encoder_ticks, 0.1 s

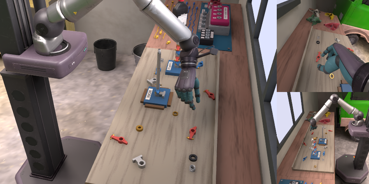R joints 0 58 15 79 115 -64 -17, 648 -39 132, 36 -10 -93, -27 -96 0, 20, tips 15 22 124, 15 71 125, 7 44 74, -10 40 66, -22 39 60. Torso joints 704. Base. Camera 662 -987 864, -20 78 -59, 97 24 0
2044,2708,2221,2947,3354,1316,1857,20,15,22,124,15,71,125,7,44,74,-10,40,66,-22,39,60,704,0,0,2048

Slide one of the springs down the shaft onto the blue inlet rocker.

2120,2681,2186,3007,3266,1462,1785,20,15,22,124,15,71,125,7,44,75,-11,40,66,-21,39,60,704,0,0,2048
